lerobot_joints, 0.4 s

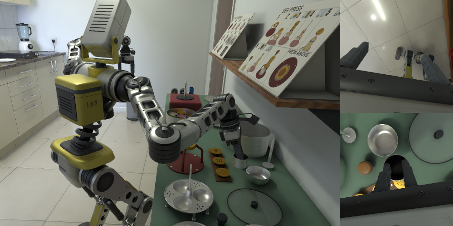R joints 112 127 -103 125 -119 92 -115, 212 -573 104, 14 -37 -92, -93 -36 0, 24. L joints 123 58 -109 91 -73 98 -148, 452 330 235, 0 0 -100, 0 -100 0, 110. Torso joints 333. Base. Camera -513 -813 534, 73 58 -36, 63 -77 4
{"right_j1.pos": 111.7, "right_j2.pos": 127.0, "right_j3.pos": -102.7, "right_j4.pos": 125.4, "right_j5.pos": -119.2, "right_j6.pos": 91.9, "right_j7.pos": -114.9, "right_grip.pos": 22, "left_j1.pos": 122.7, "left_j2.pos": 57.8, "left_j3.pos": -109.3, "left_j4.pos": 91.3, "left_j5.pos": -72.8, "left_j6.pos": 98.5, "left_j7.pos": -148.0, "left_grip.pos": 100, "t1.pos": 332.6, "forward.pos": 0.0, "left.pos": 0.0, "turn_left.pos": 0.0}

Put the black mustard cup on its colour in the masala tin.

{"right_j1.pos": 112.8, "right_j2.pos": 111.2, "right_j3.pos": -108.9, "right_j4.pos": 130.6, "right_j5.pos": -117.4, "right_j6.pos": 94.0, "right_j7.pos": -98.0, "right_grip.pos": 26, "left_j1.pos": 122.8, "left_j2.pos": 57.8, "left_j3.pos": -109.2, "left_j4.pos": 91.3, "left_j5.pos": -72.8, "left_j6.pos": 98.5, "left_j7.pos": -148.1, "left_grip.pos": 100, "t1.pos": 332.2, "forward.pos": 0.0, "left.pos": 0.0, "turn_left.pos": 0.0}
